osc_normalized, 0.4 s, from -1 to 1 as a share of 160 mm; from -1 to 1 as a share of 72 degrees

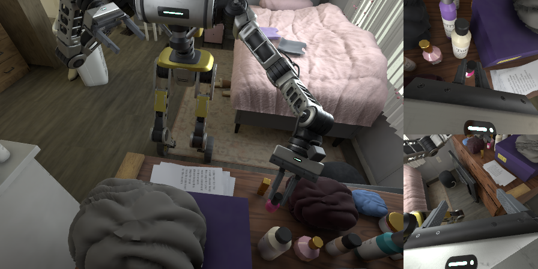R 309 -98 299, 27 78 -56, 95 -31 2, 110. L 669 391 117, 68 -28 -67, -38 -92 0, 18. Camera 916 217 589, -66 -7 -74, -15 99 4

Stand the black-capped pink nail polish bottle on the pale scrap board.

[0.075, -0.007, -0.055, -0.023, 0.034, -0.046, -0.27, -0.072, -0.166, -0.002, 0.001, -0.006, -0.022, 1.00]
